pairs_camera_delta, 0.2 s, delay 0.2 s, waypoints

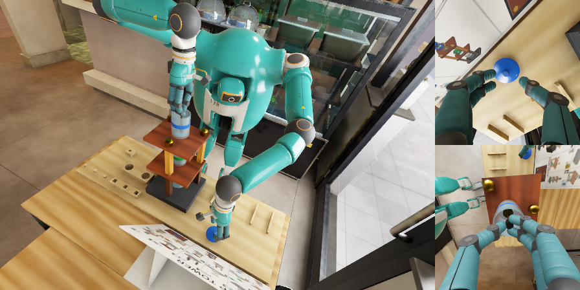R -109 -110 617, -15 74 65, -42 55 -72, 1, tips 0 -10 145, 12 10 147, -12 6 147. L -5 290 709, -15 73 67, -32 -67 67, 39, tips 0 28 146, 12 -27 147, -12 -27 147. Base. Camera 751, 15 -73 -67

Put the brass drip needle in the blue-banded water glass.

R: position x=-1 y=+6 z=+6 rotation rx=-0.1 ry=+0.1 rz=+0.0 grip=-1 thumb thumb_x=+0 thumb_y=+7 thumb_z=-4 index index_x=+0 index_y=-8 index_z=-3 middle middle_x=+0 middle_y=-4 middle_z=-2 | L: position x=+0 y=+0 z=+0 rotation rx=-0.2 ry=+0.4 rz=+0.4 grip=-1 thumb thumb_x=+0 thumb_y=+0 thumb_z=+0 index index_x=+0 index_y=-1 index_z=+0 middle middle_x=+0 middle_y=+0 middle_z=+0 | base forward=+0 left=+0 turn_left=+0.0
